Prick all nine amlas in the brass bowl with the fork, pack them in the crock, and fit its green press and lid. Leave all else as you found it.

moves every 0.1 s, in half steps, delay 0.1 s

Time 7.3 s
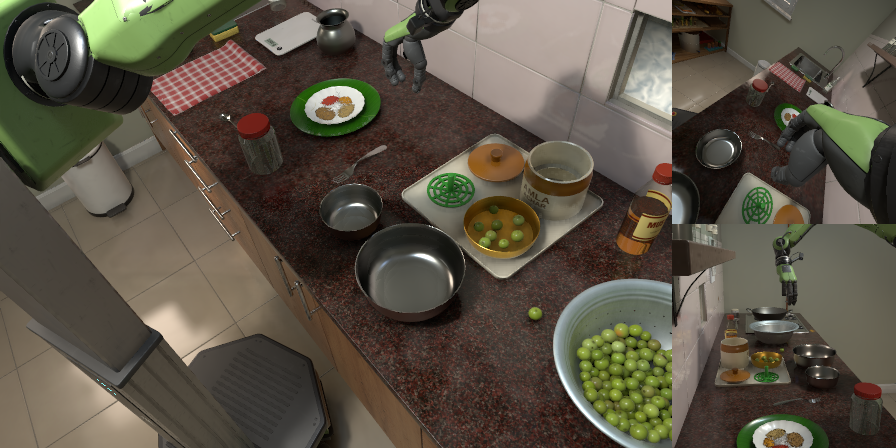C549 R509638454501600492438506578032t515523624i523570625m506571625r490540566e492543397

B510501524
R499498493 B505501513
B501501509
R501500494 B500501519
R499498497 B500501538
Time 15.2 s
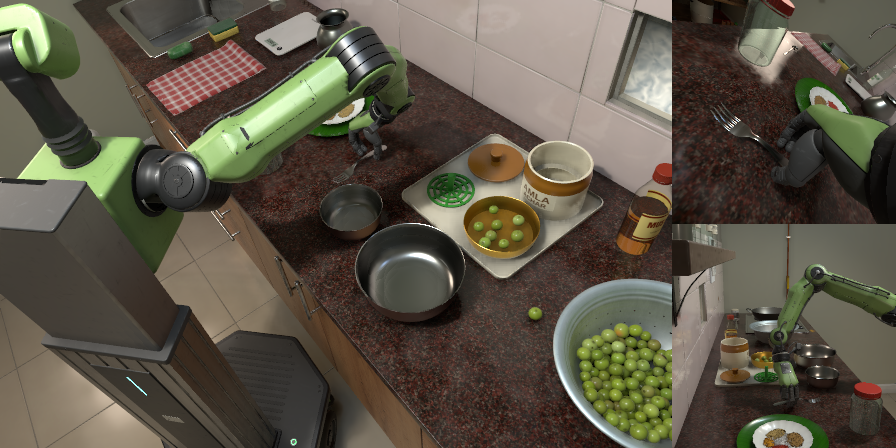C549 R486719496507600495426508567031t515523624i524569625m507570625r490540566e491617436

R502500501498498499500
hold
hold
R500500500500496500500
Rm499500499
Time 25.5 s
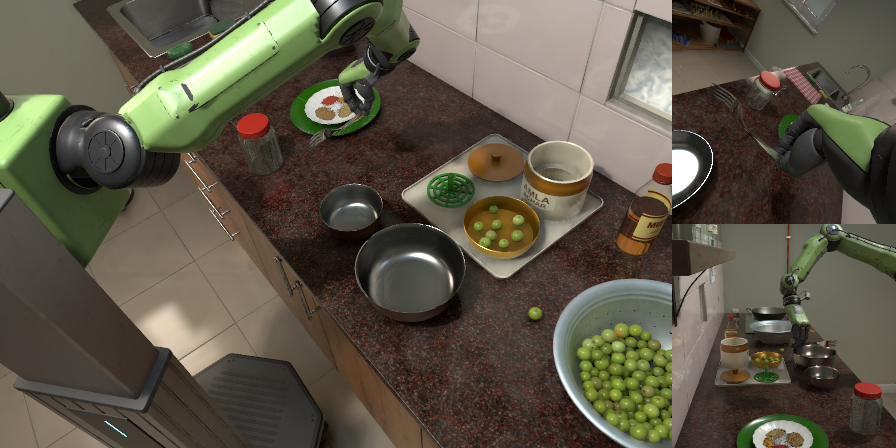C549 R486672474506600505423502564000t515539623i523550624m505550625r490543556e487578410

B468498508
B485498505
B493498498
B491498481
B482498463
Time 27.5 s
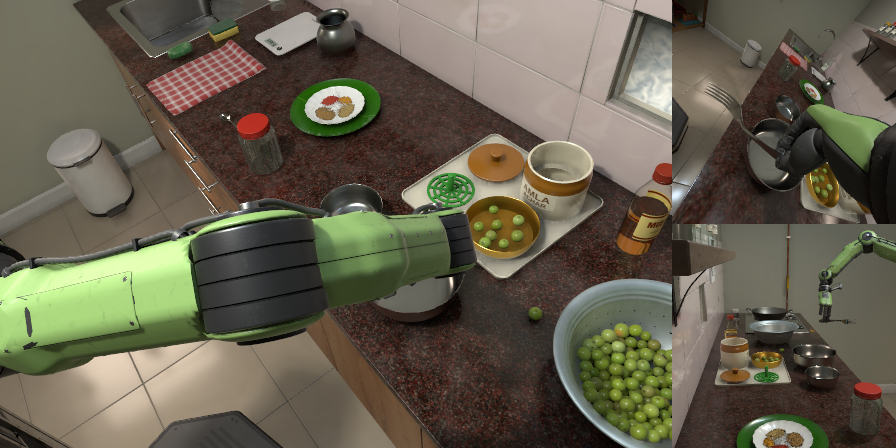C549 R501672369507600502459502591000t514539623i523550624m506551626r490543556e471577307

hold
hold
hold
R512496498507498494500 B500500500
R524490495515496485500
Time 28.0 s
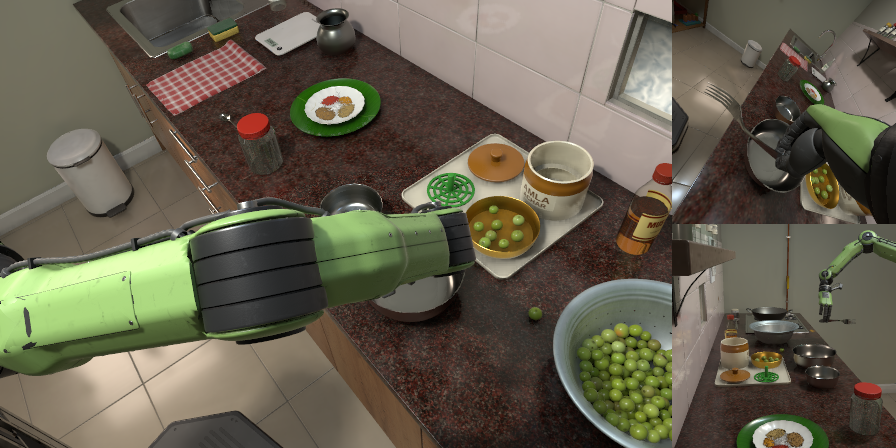C549 R501672369508600502459501591000t514539623i523550624m506551626r490543556e471577308

R541484489528492471500
R556480485537490459500
R566476483541492450500
R569476482541494444500
R568476483537498440500
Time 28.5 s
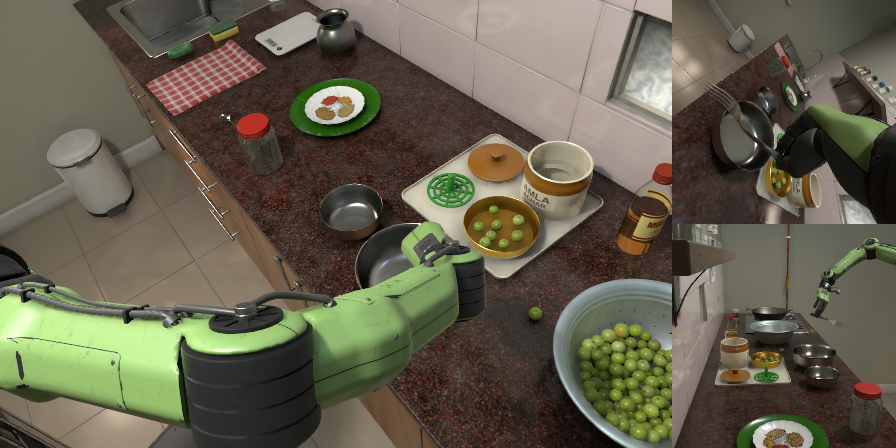C549 R516666367539587532451490587000t514539623i523550624m506551626r490543556e469586291

R565478484533502438500
R564480488529508436500
R561482489527512437500
R558486492524518439500t501516494m499491495
R554492497521522441500
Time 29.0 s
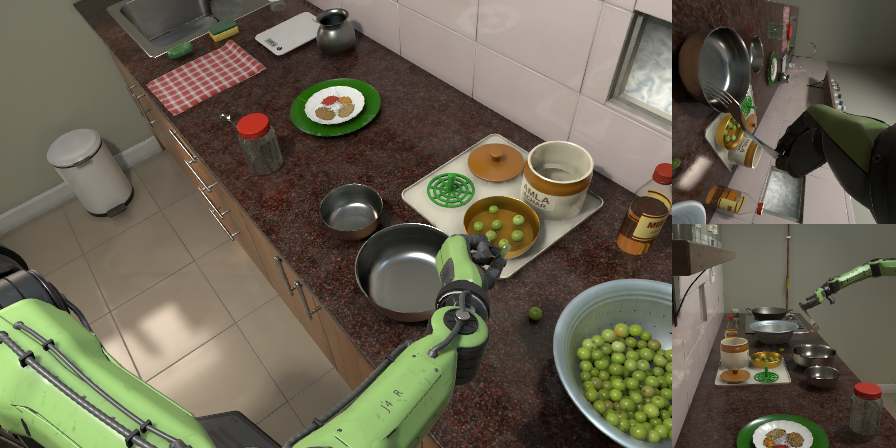C549 R534659364578541547451494587000t514539623i523550624m506551626r490543556e463611272

R550496506515526445500
R547500512509528449500
R546504520504532456500
R545508528498534460500
R543512536491534466500
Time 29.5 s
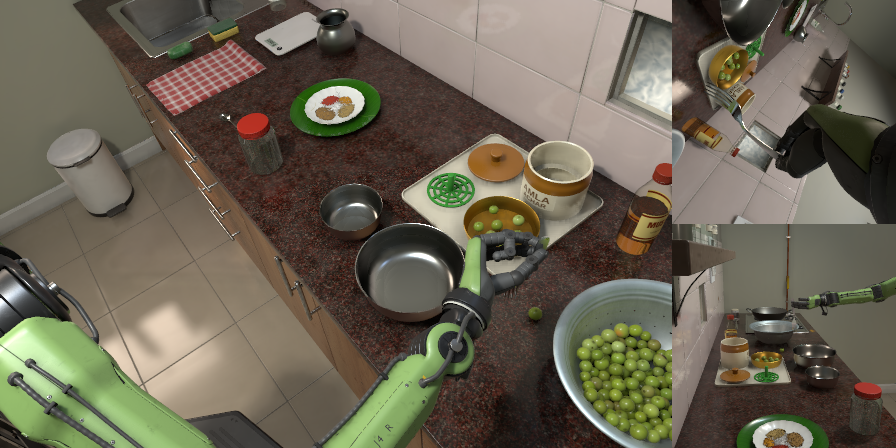C549 R548657365596497526474503597000t514538624i523550624m505550625r490543556e456645277

R542516540484532471500
R533526534482524481500
R524534525485516489500
R512534514491508496500
R503526503496502498500
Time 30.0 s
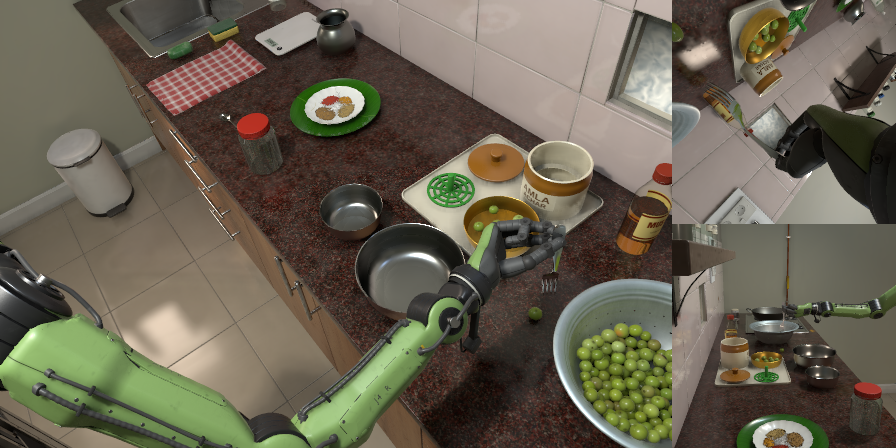C549 R557663373598481507497518598000t514538624i523550624m505550625r490543556e453664299

R498514499
R498506499
hold
R500502500
hold
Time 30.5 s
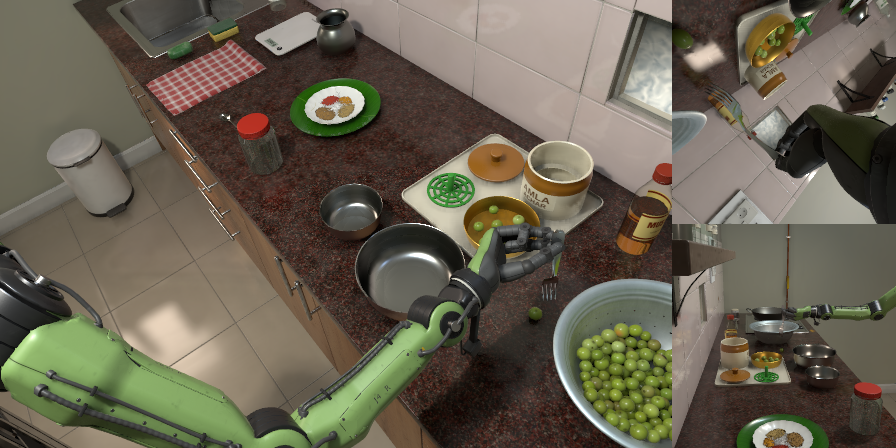C549 R557666373598480507497519598000t514538624i523550624m505550625r490543556e452666302

hold
hold
hold
R498498499
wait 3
Rt502522491i497487493m500489494
Rt502523490
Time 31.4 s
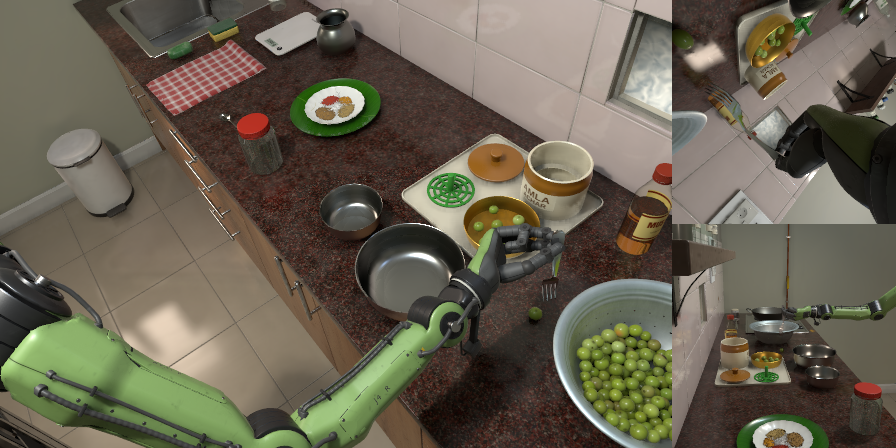C549 R557666373598481507497519598000t514538624i523550624m505550625r490543556e452666302

Rt502524490i497486493m499488494
Rm497490495
hold
Rt503524490m499487493
Rm497488493r500497501
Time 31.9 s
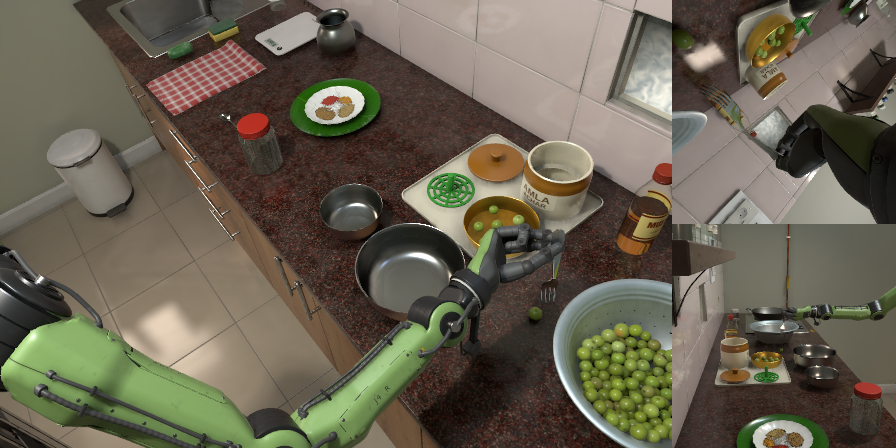C549 R557666373598481507497519598000t514539624i522549624m508550626r490543556e452666302

hold
Rr500497501
Rr500497502
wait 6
Rt502509497i501500500m497493497r500502507
Rt503519493i499495498m497489495r500503504
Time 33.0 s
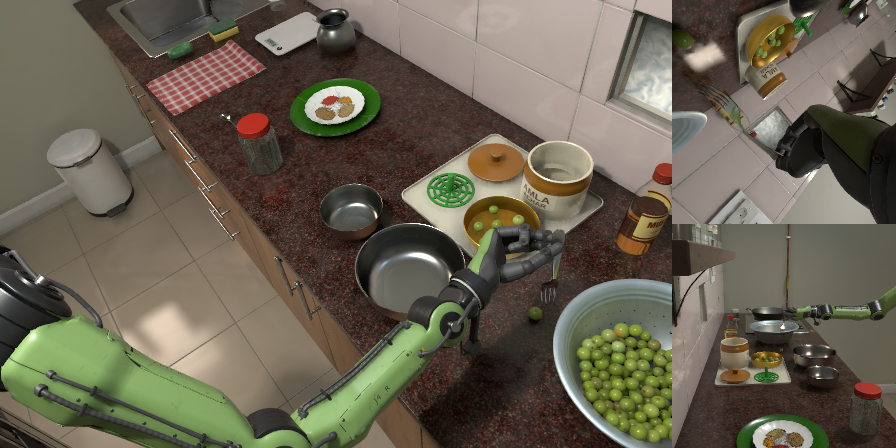C549 R557666373598481507497519598000t514539624i522549624m508550626r490538558e452666302

Rt504528488i498491496m496485492r500502501
Rt503527488i497488494
Ri497487494m496485491r500500497
Rr500501497
Rr500497498
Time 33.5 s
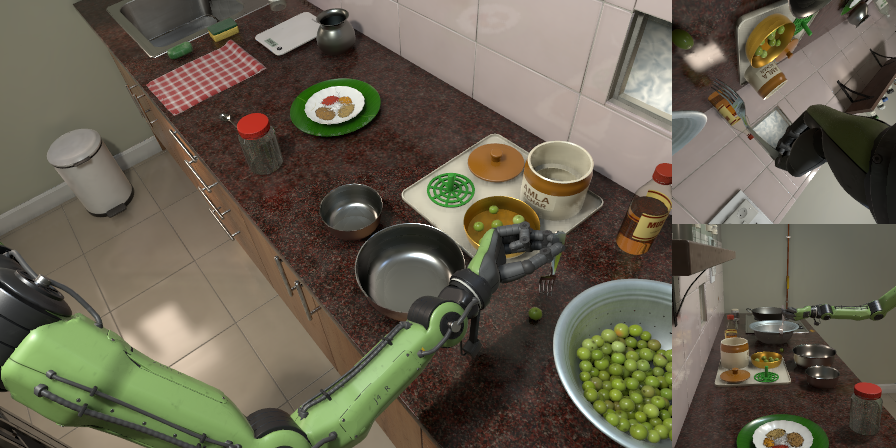C549 R557666373598481507497519598000t515539624i523551624m508550626r490540561e452666302

hold
hold
hold
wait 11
R498504506496502498500
R496522509492502499500
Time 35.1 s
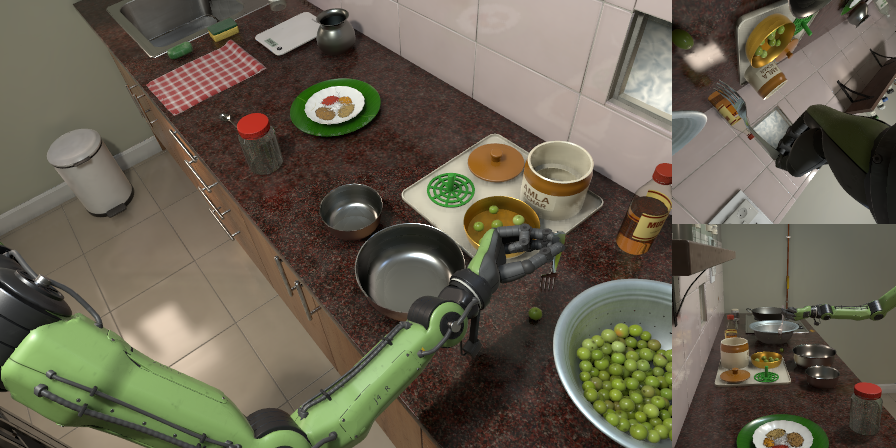C549 R557666373598480507497519598000t514539624i522551625m506550626r490538559e452666302

R499578508494500499500
R501620503
R499568502
R500476500
R511430500501508509500
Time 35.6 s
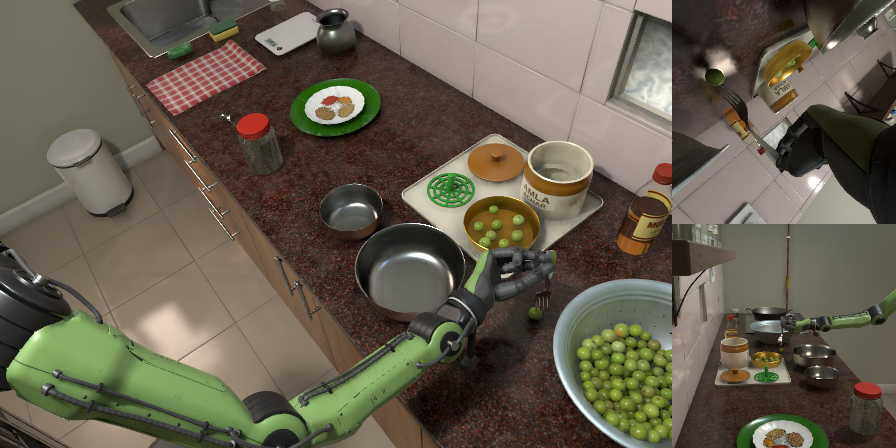C549 R557682375598480507497523597000t513539624i522551625m506550626r490538559e449670309

R517416505503518514500
R515426515502516512500
R510444522500510504500
R506464518500506500500
R503480508
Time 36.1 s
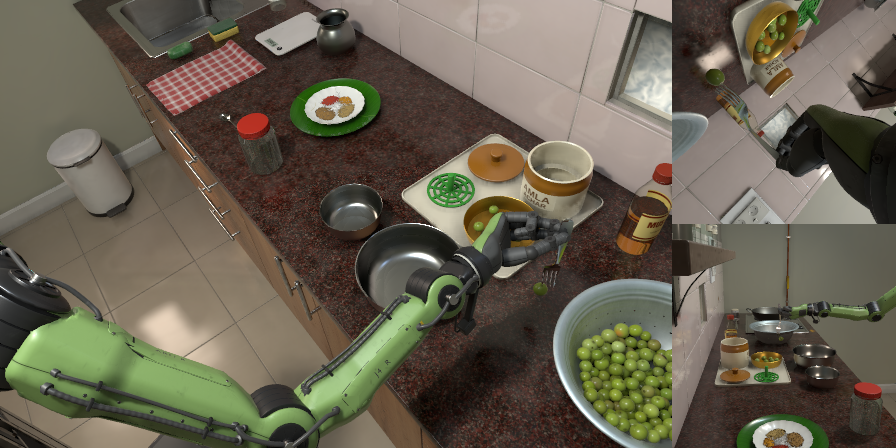C549 R560664377599487496506522597000t513539624i522551625m506550626r490538559e453666310

R501492503
hold
hold
hold
R493490517
R485480535503498499500
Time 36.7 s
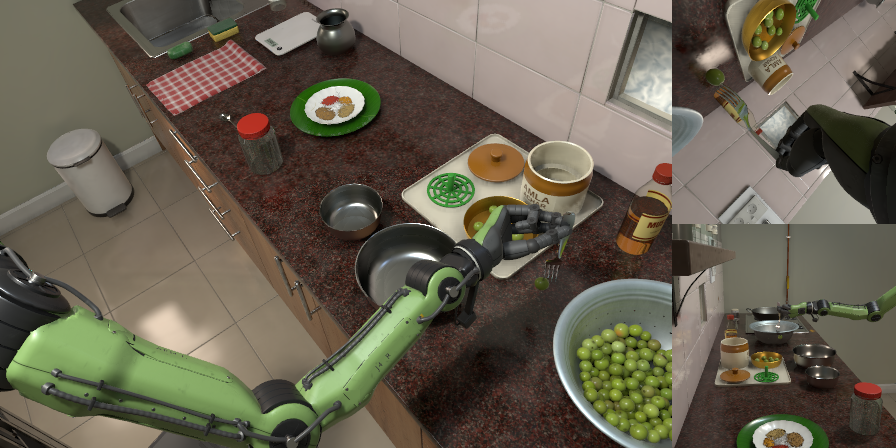C549 R560663378599487496507522597000t513539624i522551625m506550626r490538559e454666311

R471466564504496500500
R458454589504494500500
R450444602503494499500
R444442605501492498500
R442442599500492500500
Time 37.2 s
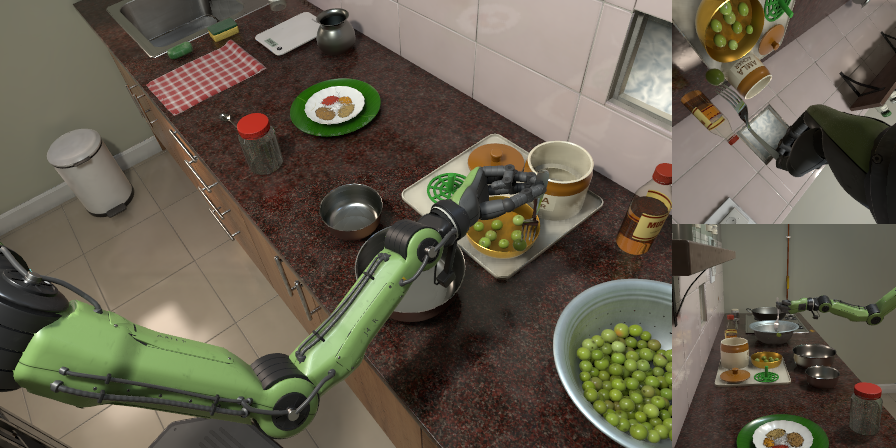C549 R552653396599487499504519598000t513539624i522551625m506550626r490538559e452668324

R444446589500492500500
R458460567500492500500
R473476543
R486488522
R492496509500498500500
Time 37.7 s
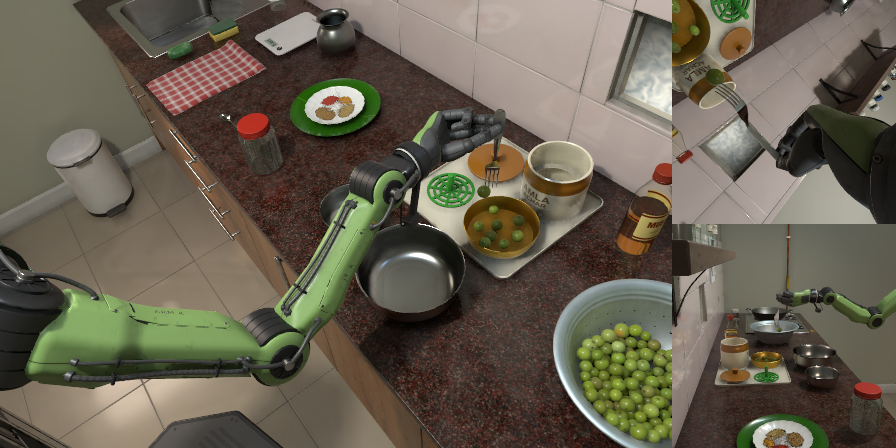C549 R540641416599486505498519598000t513539624i522551625m506550626r490538559e448668341

R497498503
hold
hold
B504500499
B516500496
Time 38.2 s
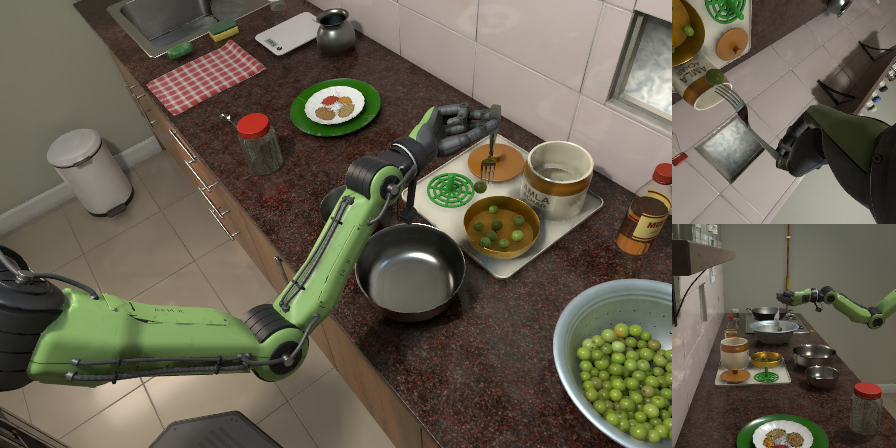C549 R540640417599486506497519598000t513539624i522551625m506550626r490538559e448668342

B533500492
B546500489
B552499488
B550499488
B541500491
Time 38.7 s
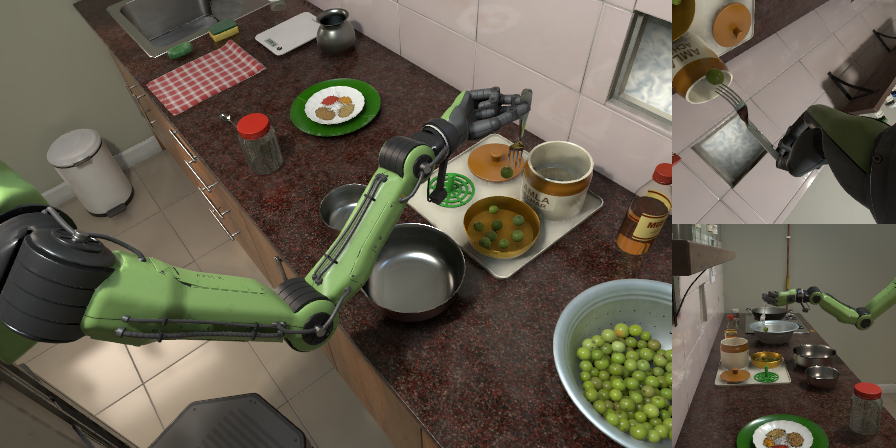C549 R556641426599487502501519598000t513539624i522551625m506550626r490538559e459668352

B525500495
B511500496
B513500492
B527500484
B543499476
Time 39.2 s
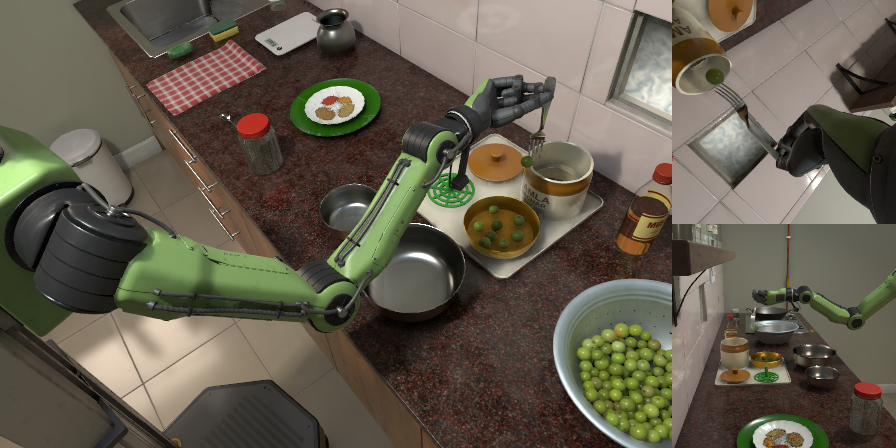C549 R564639429599486499503519598000t513539624i522551625m506550626r490538559e468668360

R513512510 B551499472
B551499474
B543499478
B528499484
R493494497 B511500493
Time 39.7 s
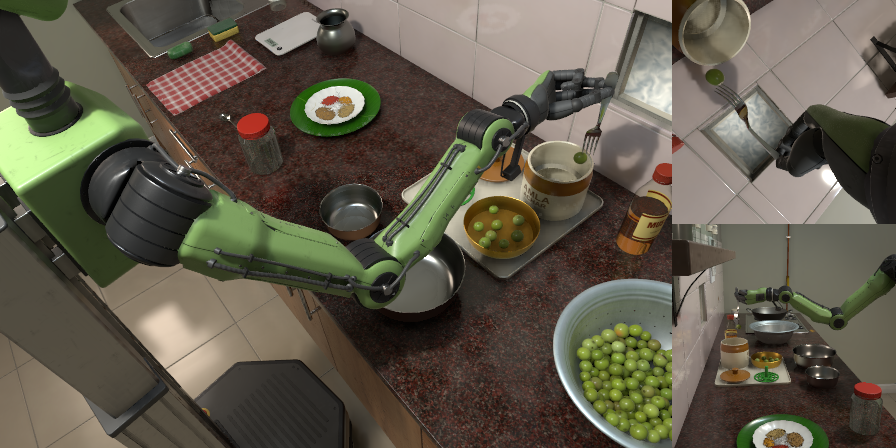C549 R589641429599487490512519597000t513539624i522551625m506550626r490538559e485668368

hold
hold
hold
hold
hold
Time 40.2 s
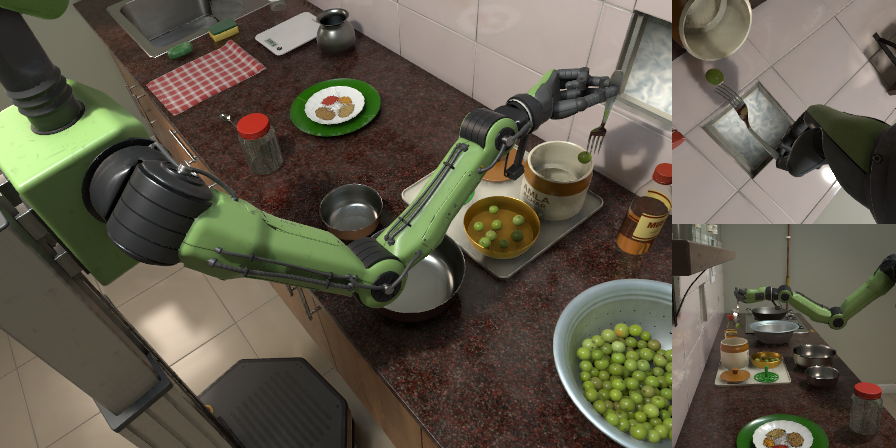C549 R589640429599486490513519597000t513539624i522551625m506550626r490538559e487668369

hold
hold
R493500517500498500500
R487504536500496500500
R479520554500492500500
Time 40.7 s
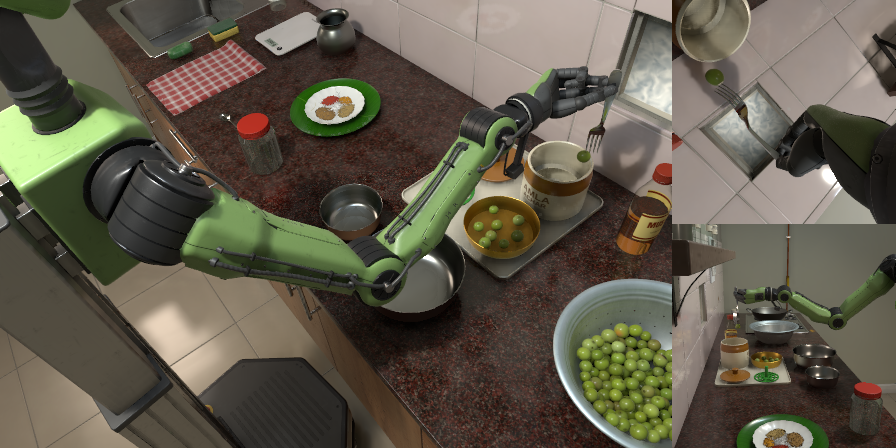C549 R589641431599487491512519597000t513539624i522551625m506550626r490538559e487668370

R472536560500490500500
R475540548500492500500
R484532528500494500500
R490520513
R495510507
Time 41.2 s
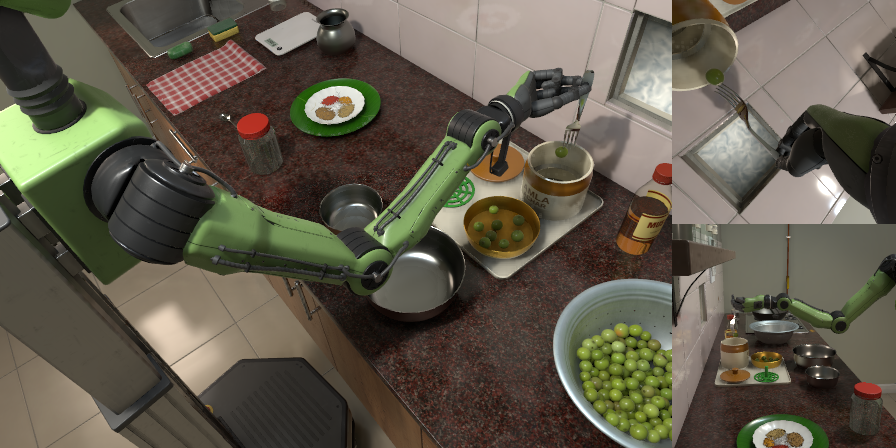C549 R584649442599486497505519598000t513539624i522551625m506550626r490538559e482671377

hold
hold
hold
hold
R498514499
R494532499499498502500
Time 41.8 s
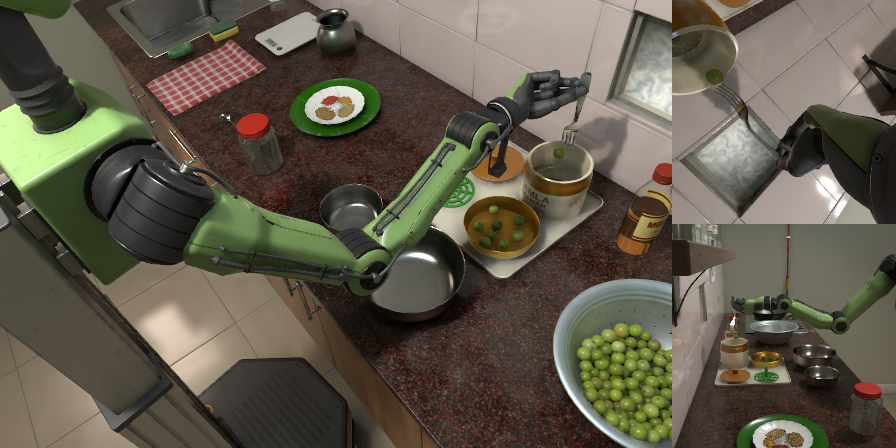C549 R583649443599486498505519598000t513539624i522551625m506550626r490538559e481671377

R489558500498498504500
R489578500497498503500
R487590499497496503500
R487586499
R489568500499498502500
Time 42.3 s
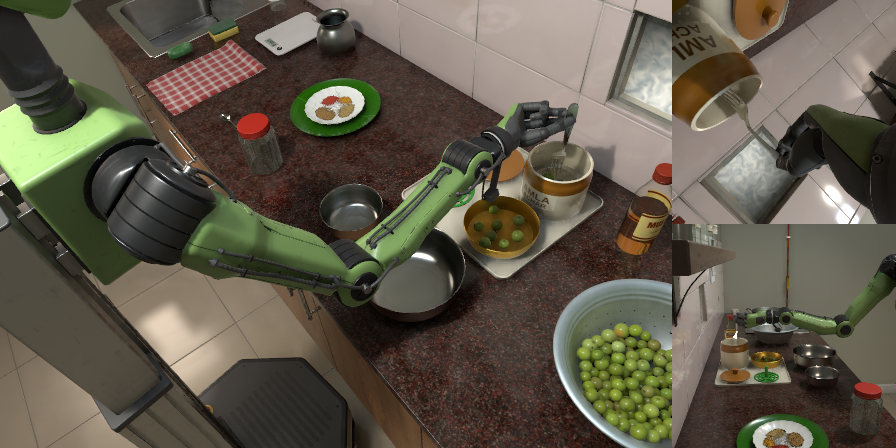C549 R581668443599489500503521598000t513539624i522551625m506550626r490538559e477676375

R489544500
R482522497499498502500
R470508494
R462500492502498501500
R462496492502498501500
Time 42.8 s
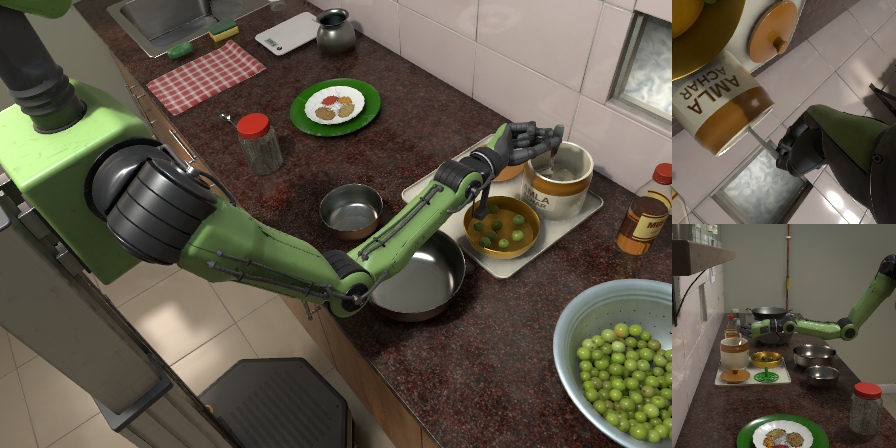C549 R576677442600490502500521598000t513539624i522551625m506550626r490538559e472679372

R476484494500498500500
R494470499
R509462504501502498500
R517456507501502498500
R527434509500502496500
